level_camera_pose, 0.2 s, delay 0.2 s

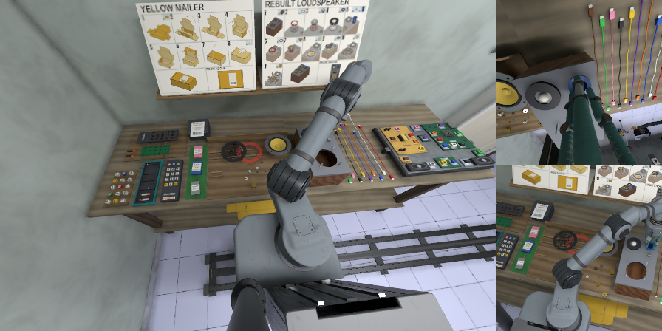R 407 640 615, 0 100 -1, 81 1 58, 30. Base. Camera 1612, 0 85 52, 100 0 0
R602660404500600499581501558030 B500500500

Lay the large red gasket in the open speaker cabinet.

R590649403500600499577500564060
